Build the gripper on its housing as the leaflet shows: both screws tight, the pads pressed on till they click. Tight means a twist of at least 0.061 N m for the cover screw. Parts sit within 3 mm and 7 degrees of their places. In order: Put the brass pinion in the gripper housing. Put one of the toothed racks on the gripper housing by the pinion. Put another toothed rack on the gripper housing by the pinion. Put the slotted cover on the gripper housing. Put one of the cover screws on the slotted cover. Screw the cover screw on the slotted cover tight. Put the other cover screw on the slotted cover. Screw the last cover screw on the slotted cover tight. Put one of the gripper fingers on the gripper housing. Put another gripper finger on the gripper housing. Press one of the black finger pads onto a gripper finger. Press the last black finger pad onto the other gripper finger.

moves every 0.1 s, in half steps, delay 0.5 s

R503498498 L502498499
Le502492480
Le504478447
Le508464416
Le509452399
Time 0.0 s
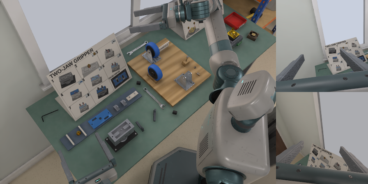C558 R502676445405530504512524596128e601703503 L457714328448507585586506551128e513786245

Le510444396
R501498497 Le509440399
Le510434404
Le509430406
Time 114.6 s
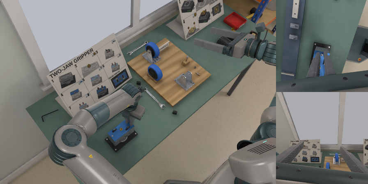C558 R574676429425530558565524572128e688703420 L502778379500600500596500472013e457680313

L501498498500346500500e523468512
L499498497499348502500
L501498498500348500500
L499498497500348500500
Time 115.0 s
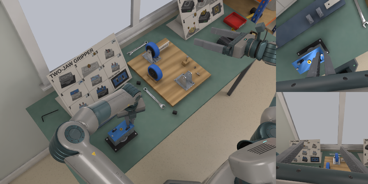C558 R574676429425530558565524572128e688703420 L502778379500600500587500550013e459675314

L500498496498352499500
L499498497498388499500
L499500497500436500487
L499500497500510500500e501502503
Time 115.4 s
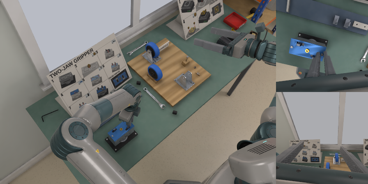C558 R574676429425530558565524572128e688703420 L502778379500600500523500597013e463669315

L502500496500576500500
L502500496500622500500
L502500496500644500500
L502500496502652501500
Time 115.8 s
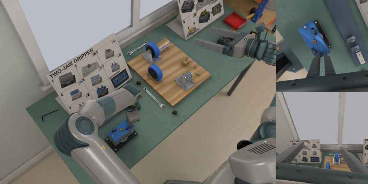C558 R574676429425530558565524572128e688703420 L502778379500600500454500589013e466665316

L502500496503656499500
L502500496501656498500e477540493
L502500496501656498500
L502500496500656500500
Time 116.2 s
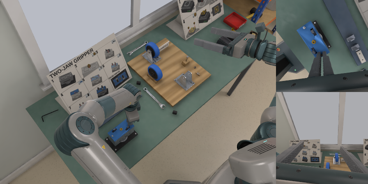C558 R574676429425530558565524572128e688703420 L502778379500600500486500599007e464668316

L502500496500656500500
L500500496500656500500e483536495
L500500496501658498500
L500500496501658498500
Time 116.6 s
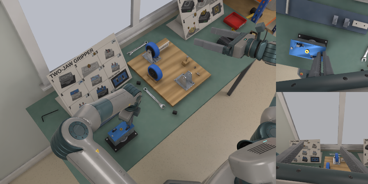C558 R574676429425530558565524572128e688703420 L502778379500600500562500578007e460674315

L500500496501656498500e488530497
L500500496500656500500
L500500496500656500500
L500500496500656500500
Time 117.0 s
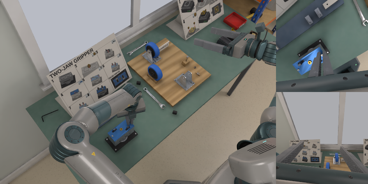C558 R574676429425530558565524572128e688703420 L502778379500600500600500508007e457679314

L500500496500656500500e494526500
L500500496500654500500
L500500496500654500500
L500500496500656500500e496520500
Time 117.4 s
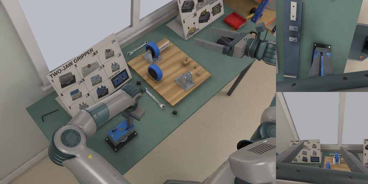C558 R574676429425530558565524572128e688702420 L503778379500600500573500432007e456683313

L500500496500656500500
L500500496500656500500
L500500496500656500500
L500500496500656500500e497518501
